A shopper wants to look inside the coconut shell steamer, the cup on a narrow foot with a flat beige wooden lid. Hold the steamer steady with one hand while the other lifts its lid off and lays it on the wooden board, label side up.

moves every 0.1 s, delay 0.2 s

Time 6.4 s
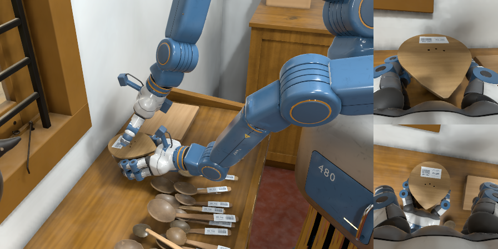C533 R471630453452586517522494597115t500419609i515581611m485581611e526513460 L471653449413523543542487590090t500556618i515443619m485444619e554578395

R495515495i500495503m500495503 Lt500500499m500501500
R494520496500499500500i500499501m500499501 Lt500496500i500503500m500499500
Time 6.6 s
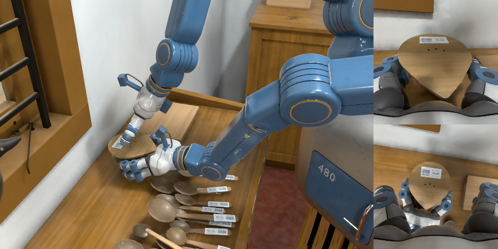C533 R470630453452586517522494597115t500419610i515580611m485580611e525513460 L471653449413523543541487590098t500561616i515439618m485441618e554578395

R495520497t500502501i500498501m500498501 Lt500498500m500502500
R497518499t500500501i500501500m500501500 Lt500493500i500508500
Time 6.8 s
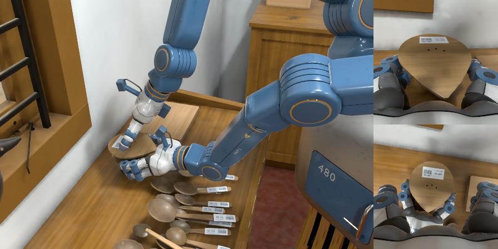C533 R469634451452586517523494597115t500423612i515577613m485577613e523516459 L471653449413523543541487590097t500562616i515439617m485446617e554578395

R498515500t500502501i500498501m500498501 Lt500495500i500511500
R499512500t500499500i500499501m500499501 Lt500495500i500505500m500505500
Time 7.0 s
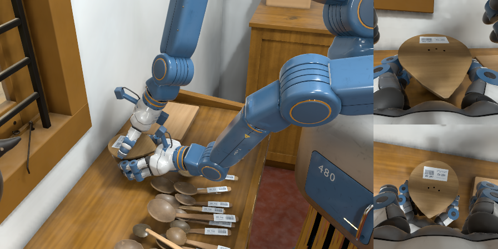C533 R468638451452586516522494597115t500424612i515577614m485577614e521521459 L471653449413523543541487590095t500560616i515440617m485444618e554578395

R499507500 Lt500495500i500499500
Lt500497500i500501500m500501500
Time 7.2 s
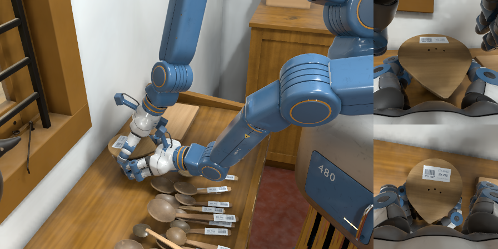C533 R467642451452586516522494597115t500424613i515577614m485577614e519524459 L471653449413523543541487590088t500557616i515445617m485447617e554578395

Li500503500
R501500500 Lt500498500i500506500m500501500
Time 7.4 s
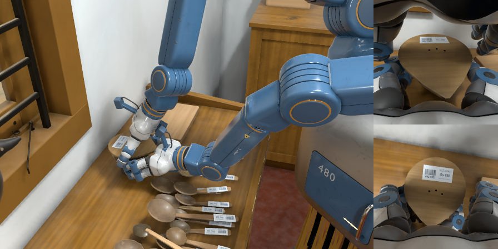C533 R467644451452586516522494597115t500424613i515576614m485576614e518526459 L471653449413523543541487590086t500556616i515445617m485449617e554578395

hold
Lt500497501
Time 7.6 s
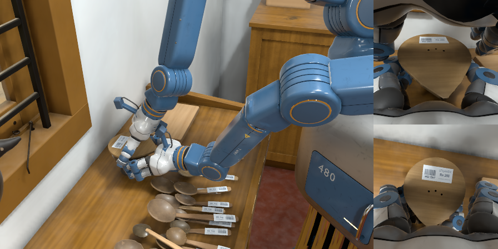C533 R467644451452586516522494597115t500423613i515575615m485575615e518526459 L471653449413523543541487590085t500555616i515445617m485450617e554578395

hold
hold
hold
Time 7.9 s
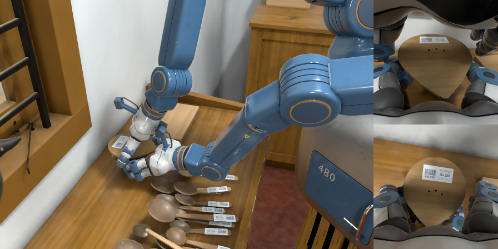C533 R467644451452586516522494597115t500423613i515575615m485575615e518526459 L471653449413523543541487590084t500555616i515445617m485450617e554578395

R500499501 L500500501
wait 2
Rt500502501i500498501m500498501
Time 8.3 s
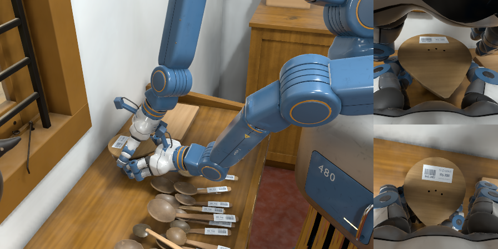C533 R467644451452586516522494597115t500423613i515575615m485575615e518526459 L471653449413523543541487590084t500555616i515445617m485450617e554578395

Rt500508504i500493503m500493503
Rt500515503i500487502m500487502
Rt500512502i500487502m500487502
Rt500511501i500489501m500489501
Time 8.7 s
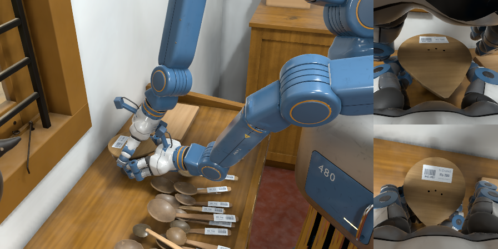C533 R467644451452586516522494597115t500425614i515574615m485574615e518526459 L471653449413523543541487590084t500554616i515445617m485450617e554578395

Rt500511500i500489500m500492500
Rt500503502i500500501m500499501
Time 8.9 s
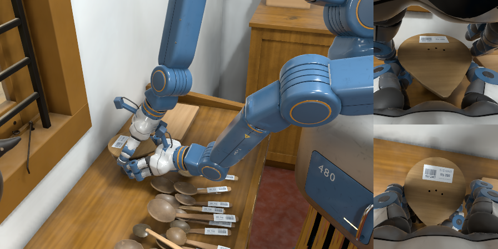C533 R467644451452586516522494597109t500433616i515565618m485565617e518526459 L471653449413523543542487590084t500554616i515446617m485450617e554578396

Rt500505503i500499501m501495502
Rt500509503i500498502m501490503
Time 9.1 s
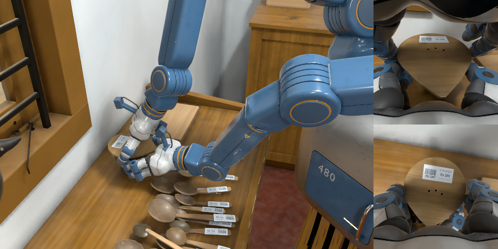C533 R467644451452586516522494597104t500435615i515560618m484563617e518526459 L471653449413523543541487590084t500554616i515446617m485450617e554578396

L500499500
Rt500510502i500495501m501490502
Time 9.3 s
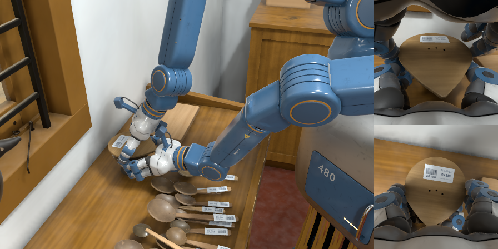C533 R467644451452586516522494597104t500436616i515560618m484565617e518526459 L471653449413523543541487590084t500554616i515446617m485450617e554578396

Rm501489502
Ri500497500
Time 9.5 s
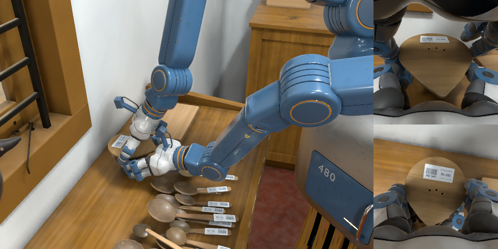C533 R467644451452586516522494597101t500437617i515558619m484564617e518525459 L471653449413523543541487590084t500554616i514446617m485450617e554578395

hold
R501497501
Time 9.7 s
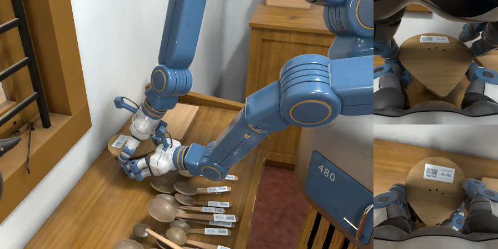C533 R467644451452586516522494597100t500437617i515555620m484564617e518525459 L471653449413523543541487590084t500554616i514446617m485450617e554578396

R501493501501501500500
R500492502501504500500
R500494505501506500500t500508501i500499500m501489502
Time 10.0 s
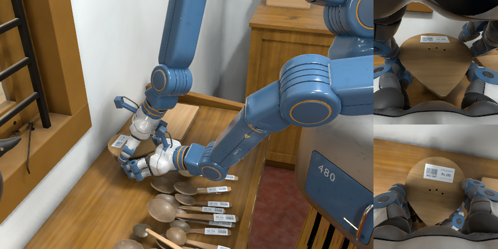C533 R467643451452586516522494597099t500438617i515554619m484564617e518525459 L471653449413523543541487590084t500554616i514446617m485450617e554578396

R501496509500507500500m500493501
R502497513500507500500t500505500i500498500m500495500
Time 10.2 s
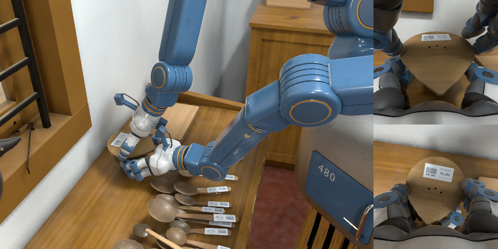C533 R467642451452586517523494597095t500440617i515554619m485562618e519523459 L471653449413523543541487590083t500554616i514446617m485450617e554578395

R503497516500506500500t500505500i500497500
R504497519501505500500
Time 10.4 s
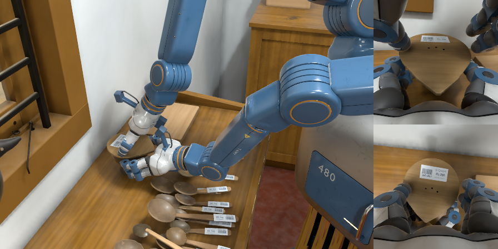C533 R467640453453586520530494595086t500445618i515554619m485554619e520523458 L471653449413523543542487590083t500554616i515446617m485450617e554578396

R506497521501505500500t500505500 Lt500497500m500501500
R505498514500503500500t500505499i500497499m500496500 Lm500502500
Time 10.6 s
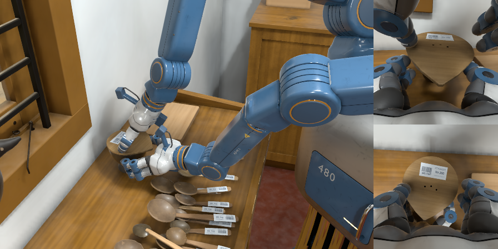C533 R468640456454586522534494594085t500445618i515553619m485553619e520522459 L471653449413523544542487590082t500554616i515449617m485450617e554578396

Rt500494498i500506498m500504499 Lt500498500
Rt500497499i500502499m500500499 Lt500498500i500502501m500502500
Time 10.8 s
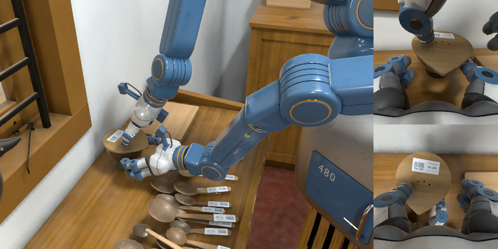C533 R469639461455586524537493592080t500449618i515551619m485552619e521521461 L471653449413523543542487590080t500552617i515449617m485451617e554578396

Rt500494499i500504499m500503499 Lt500498500
Rt500491499i500507499m500507499 Lt500499500i500500501m500500501
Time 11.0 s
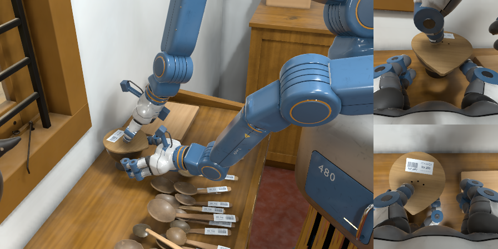C533 R470639463455586525538493592078t500450617i515550619m485551619e521521462 L471653449413523543542487590079t500552616i515450617m485452617e554578395

R499498499t500487499i500512499m500513499 Lt500505500i500495500m500494500
R497497497500500501500t500484499i500514500m500515500 L500499501t500511500i500489500m500487500
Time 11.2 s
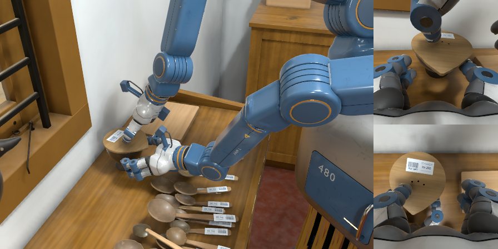C533 R470639462455586525538493592084t500447617i515553618m485552618e521521462 L471653449413523543542487590077t500551616i515450618m485452617e554578395

R495496496t500484497i500516497m500517497 L499499501500502501500t500513499i500488499m500486499
R494497495501500501500i500513497m500513497 L498500503501503502500
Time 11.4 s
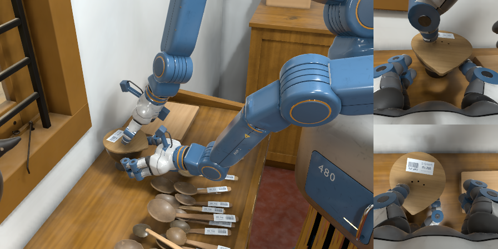C533 R470639462455586525538493592090t500443617i515556618m485555618e521521462 L471653449413523543542487590077t500551616i515450618m485452618e554578395

R493497494t500492497i500509497m500509497 L498500504501504502500
R493498493501500501500i500505498m500505498 L496499505501505502500t500502500
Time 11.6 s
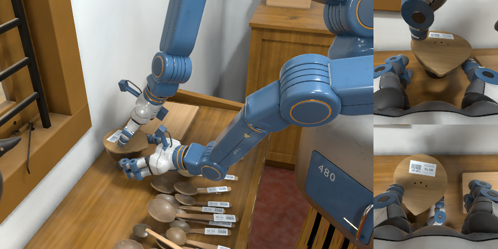C533 R468638461455586525538494592114t500431616i515567618m485567618e521521461 L471653449413523545543487590093t500559617i515443618m485443618e554579395

R492499493501500502500 L495499506502506502500
R493501494t500499499 L495501506502506503500i500499500m500499500
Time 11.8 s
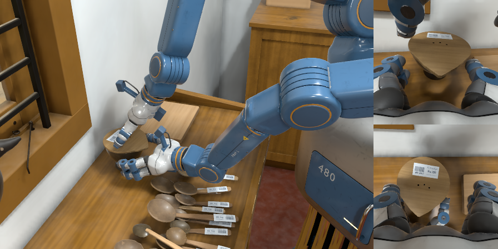C533 R467638460454585525538493592115t500425614i515574615m485574615e521521460 L470653450414521547545487588102t500563616i515439617m485439617e554580395

R494502495500500501500 L494500505501506503500
R495502496 L494500505501504501500
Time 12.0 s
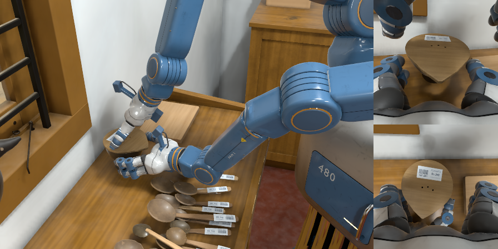C533 R465637458453584526538493592115t500423613i515576615m485576615e520522458 L469653452416519551550487586103t500564616i515438617m485438617e555583395

R496502496500500501500 L494499505501502501500
L497500504
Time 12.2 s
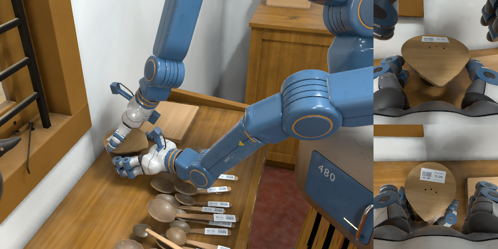C533 R463638457453584526539493592115t500423613i515576615m485576615e520523457 L468653453418517555554487583104t500564616i515438617m485437617e556586396

R499500499 L499500502
hold
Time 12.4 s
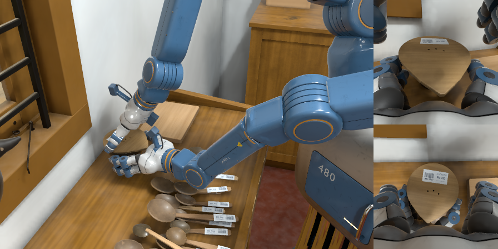C533 R462639456452584526539493592115t500423612i515576615m485576614e519523457 L466653454419516557555487582104t500564616i515438617m485437617e557589397

hold
hold
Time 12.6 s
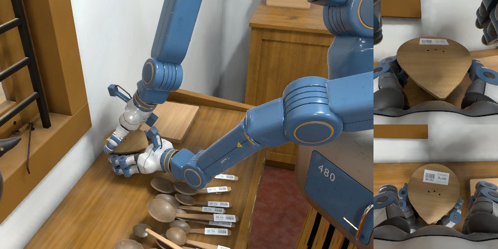C533 R462639456452584526539493592115t500423612i515576615m485576614e519524457 L466653454419516557555487582104t500564616i515438617m485437617e557589397

Rm500499500 L500499500t500495500i500506500m500506500
Lt500489500i500512500m500512500
Lt500488500i500512500m500512500
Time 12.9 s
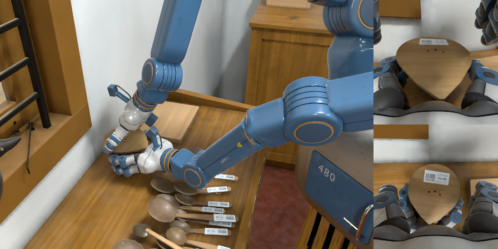C533 R462639456452584526539493592115t500423612i515576615m485576614e519524456 L466653454419516557555487582104t500564616i515438617m485437617e557589397

Lt500501501i500500501m500500501
Lt500503501i500498501
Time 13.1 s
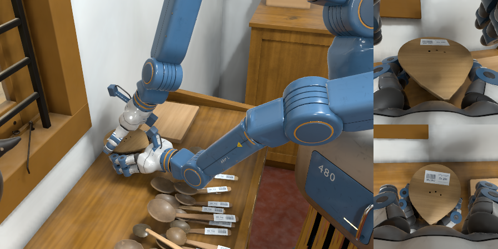C533 R462639456452584526539493592115t500423612i515576615m485575615e519524457 L466653454419516557555487582092t500558616i515443617m485444617e557589397

Lt500499500i500504500m500502500
R501501500 Lt500494500
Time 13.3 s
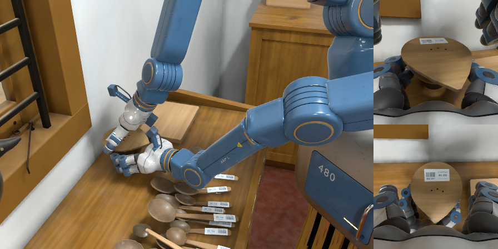C533 R462639456452584526539493592115t500423612i515576615m485575615e519524457 L466653454419516557555487582087t500556616i515445617m485447617e557589397

R501505500
R501507500501500500500 Lt500503499i500498500m500501500
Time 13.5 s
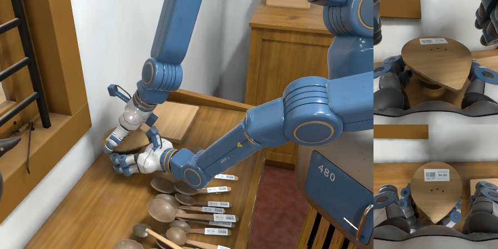C533 R462639456452584526539493592115t500423612i515576615m485575615e519524457 L466653454419515557555487582093t500559617i515443618m485443618e557589397

R500507500 Lt500501499i500501500
R500507500 Lt500499500i500503500m500502500
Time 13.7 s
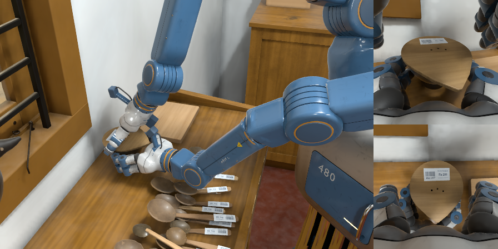C533 R462640456452584526539493592115t500423612i515576615m485575615e519524457 L466653454419516557555487582086t500555617i515446617m485448617e557589397

R501506501 Lm500502500
R501504501
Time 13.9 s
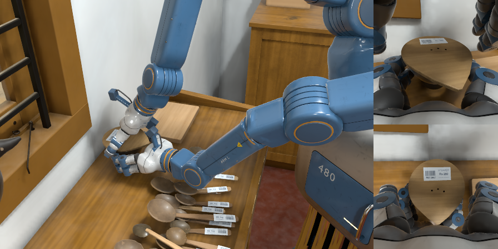C533 R462642456452583527539492592115t500423612i515576615m485575615e518526456 L466653454419515557555487582088t500557616i515445617m485447618e557589397

R500504500 Lt500498500i500504500m500502500
hold
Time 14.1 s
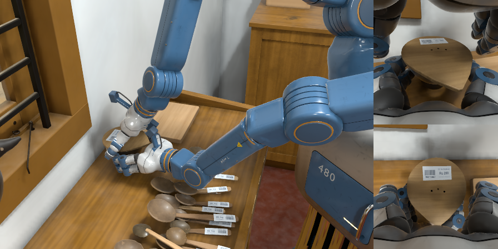C533 R462643456452583527539493592115t500423612i515576615m485575615e517527456 L466653454419516557555487582086t500556616i515446617m485449617e557589397

R500501500
Lt500497500
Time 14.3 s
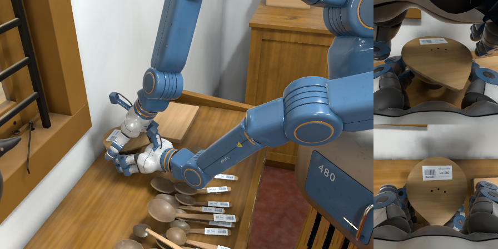C533 R462644456452583527539493592115t500423612i515576615m485575615e517528456 L466653454419515557555487582086t500556616i515446617m485449617e557589397

Lm500501500
hold
R500499502t500505503i500493503m500496503
R498499504500501500500t500509504i500487503m500490503
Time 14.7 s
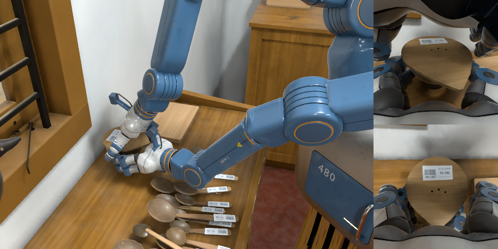C533 R462644456452583527539493592115t500423612i515576615m485575615e517528456 L466653454419516557555487582085t500556616i515446617m485450617e557589397

R498500505t500511504m500489503
Rt500510502i500489501m500488501
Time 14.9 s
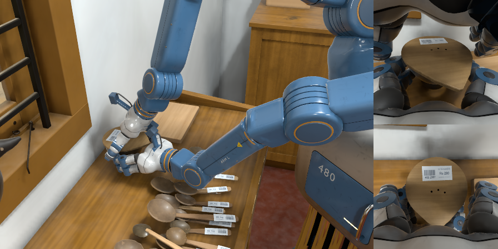C533 R462644456452583527539493592115t500423612i515575615m485575615e517528456 L466653454419515557555487582085t500556616i515446617m485450617e557589397

Rt500512501i500488500m500489500
Rt500508501i500498500m500501500
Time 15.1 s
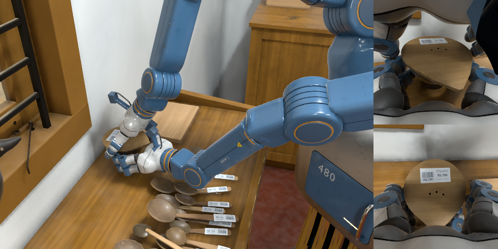C533 R461644458452583527540493592112t500431616i515564618m485566618e517528456 L466653454419516557555487582084t500556616i515446617m485450617e557589397

Rt500503502i500500501m500498502
Rt500506503i500499501m501493503
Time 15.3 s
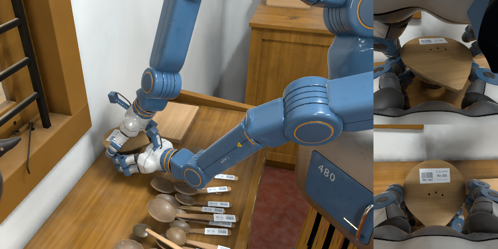C533 R461644458452583527540493592107t500433616i515560618m485564617e517528457 L466653454419516557555487582084t500555616i515446617m485450617e557589397

Rt500507504i500496502m501488504
Rt500508503m501490503
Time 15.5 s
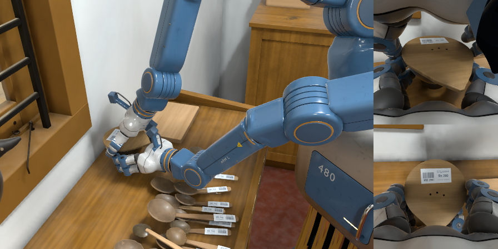C533 R461644458452583527540493592106t500435616i515560618m485566617e517528457 L466653454419516557555487582084t500555616i514447617m485450617e557589397

Rt500509502i500495501m501489502
R500500501500500500500
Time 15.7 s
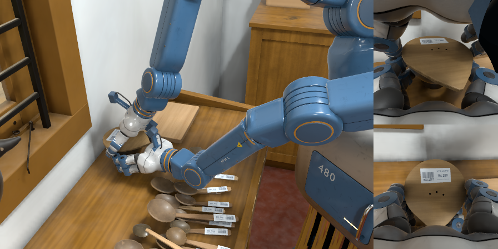C533 R461644458452583527539493592104t500435617i515558619m485565618e517528457 L466653454419516557555487582084t500555616i514447617m485450617e557589397

hold
hold
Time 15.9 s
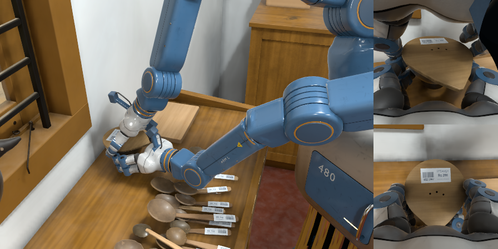C533 R461644458452583527539493592102t500435617i515556619m485565618e517528457 L466653454419516557555487582084t500556616i514447617m485450617e557589397

Rt500509502
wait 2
R501498500 Li502503501
R501495500
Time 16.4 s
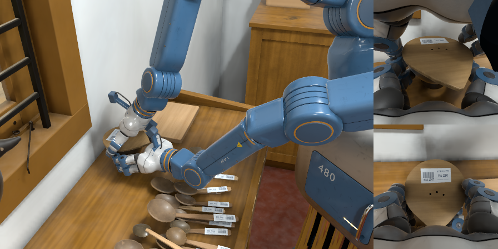C533 R461644458452583527539493592101t500436617i515554620m485565617e517528457 L466653454419516557555487582084t500556616i514447617m485450617e557589397

R500493500i500499500m501488503
R500491500
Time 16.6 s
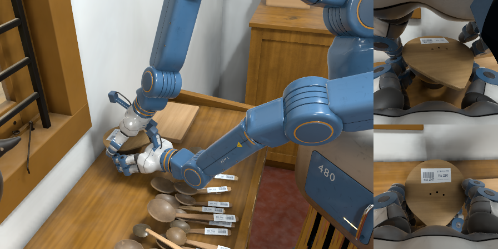C533 R461644458452583527540493592101t500436617i515554620m485565617e517528457 L466653454419516557555487582084t500556616i515447617m485450617e557589397

R501488500 Li500504500m500501500
R501486500i500499500m501486503
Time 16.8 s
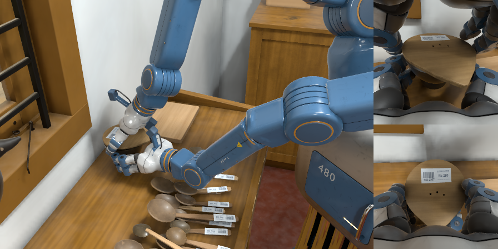C533 R461642458452583527539493592101t500436617i515554619m485566617e517527457 L466653454419515557555487582084t500555616i516447617m485450617e557589397

R500488499
R500491499
